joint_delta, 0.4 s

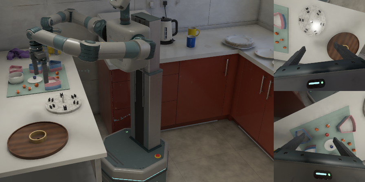R joints 47 91 -38 129 -82 95 -90, 380 -473 159, -1 4 -100, 78 63 2, 128. L joints 104 10 -89 76 -78 97 -113, 650 -10 258, 0 0 -100, 0 100 0, 128. Torso joints 674. Base. Camera 1265 1701 1104, -53 -70 -48, -79 61 0

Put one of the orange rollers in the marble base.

R605462395505470520601500 L500500499500501499500500 B500500500
